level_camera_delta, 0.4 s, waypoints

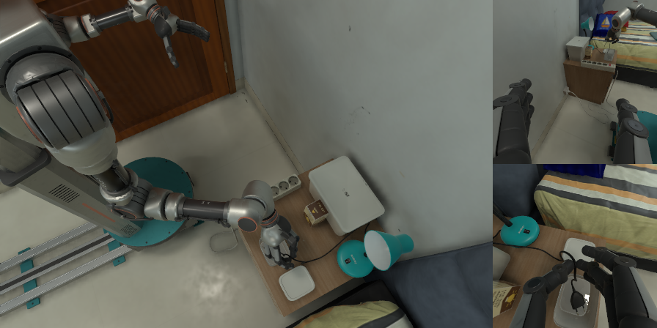R 78 959 137, 40 74 -54, -73 -10 -68, 1, tips 0 -10 145, 23 20 146, 0 9 147, -23 20 146. L -239 800 817, 69 42 -59, -68 12 -72, 126, tips 0 76 145, 23 -74 147, 0 -74 147, -23 -74 147. Base. Camera 1590, -5 91 42, 100 5 0

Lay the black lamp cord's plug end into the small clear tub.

R501518500500500500499t500502499i500500500m500497499r500500500 L500500500 B500500500
